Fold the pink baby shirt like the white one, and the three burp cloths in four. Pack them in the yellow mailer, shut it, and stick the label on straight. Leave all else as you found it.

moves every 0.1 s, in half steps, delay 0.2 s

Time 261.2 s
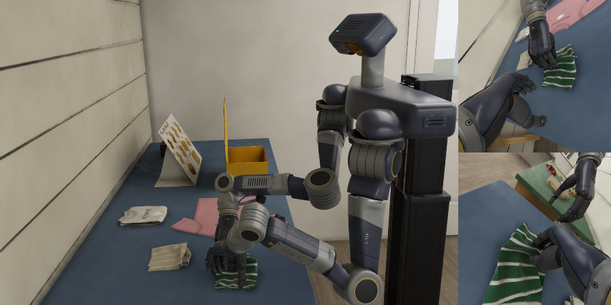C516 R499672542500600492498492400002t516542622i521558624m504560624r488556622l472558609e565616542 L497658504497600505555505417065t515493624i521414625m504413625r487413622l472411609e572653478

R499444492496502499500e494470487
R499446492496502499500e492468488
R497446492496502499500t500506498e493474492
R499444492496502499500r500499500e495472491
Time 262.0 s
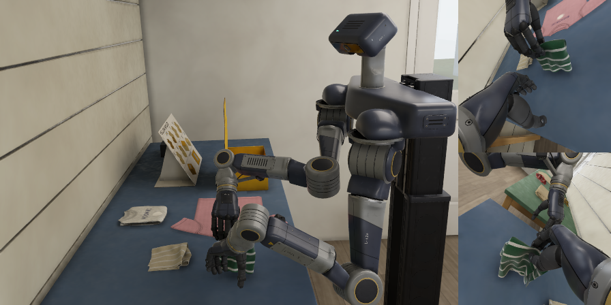C516 R498650538499599486495486401002t516542622i521558625m504559624r487555622l472557609e563605538 L497658504497600505555505417065t515493624i521414625m504413625r487413622l472411609e572653478

R500530538
R500530538
R502530535
R504530535498500501500e484514514
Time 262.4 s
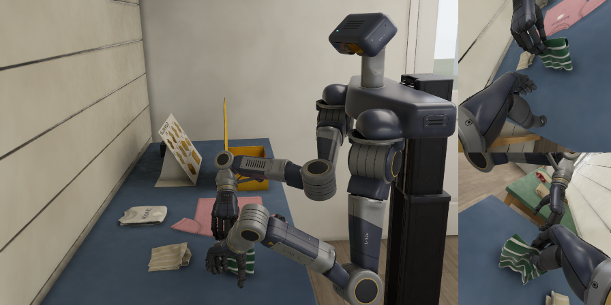C516 R498656545499599486494486401001t516542622i521558625m504559625r487555622l472557609e560610541 L497658504497600505555505417065t515493624i521414625m504413625r487413622l472411609e572653478

R502530537494500500500e478512516
R502528537490500501500e475514519
R502528537490502501500
R502528537490502501500
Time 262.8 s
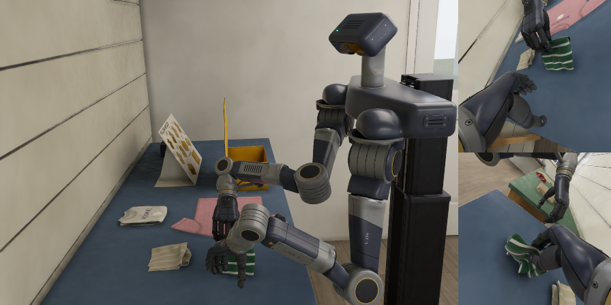C516 R498662553498598482494482402001t516542622i521558625m504559625r487555622l472557609e556613544 L497658504497600505555505417065t515493624i521414625m504413625r487413622l472411609e572653478

R503528539490502501500
R503526539487502500500
R502524542487502500500
R502522542490502501500
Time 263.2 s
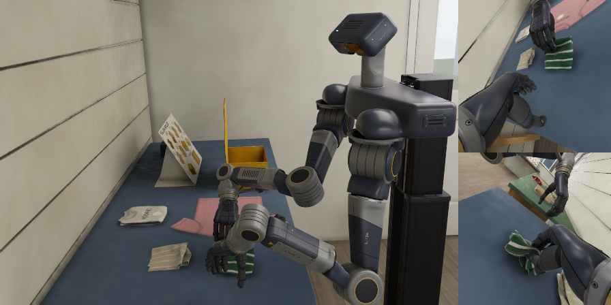C516 R498668560497597475493475404001t516542622i521558625m504559625r487555622l472557609e553616548 L497658504497600505555505417065t515493624i521414625m504413625r487413622l472411609e572653478

R502520544490500501500e461498528
R503518546490500501500e441468527
R502514544490502501500e432452530
R501510534492502501500e448462526
